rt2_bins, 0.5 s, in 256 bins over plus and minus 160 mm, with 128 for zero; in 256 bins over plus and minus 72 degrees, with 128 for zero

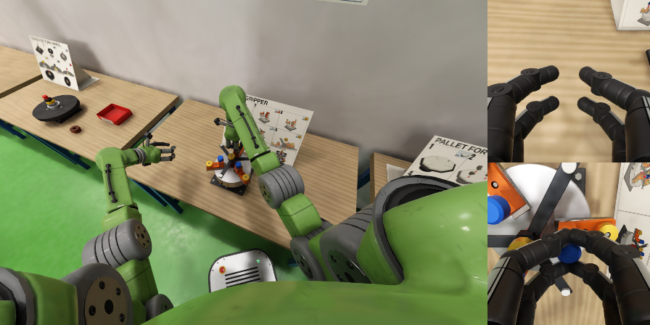R 565 -77 176, 3 -1 -100, 82 -57 3, 0, tips 19 -3 146, 18 6 146, -18 5 146, -18 -4 145. L 641 230 141, 61 -46 -64, -60 -80 0, 19, tips 18 18 147, 18 -18 147, -18 -18 147, -18 18 146. Base. Camera 104 -14 744, 55 -12 -83, -21 -98 0

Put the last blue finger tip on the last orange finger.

0 128 128 127 128 128 128 255 128 128 128 128 128 128 128 128 128 128 128 128 128 128 128 128 128 128 215 128 128 128 128 128 128 128 128 128 128 128 128 128 128 128
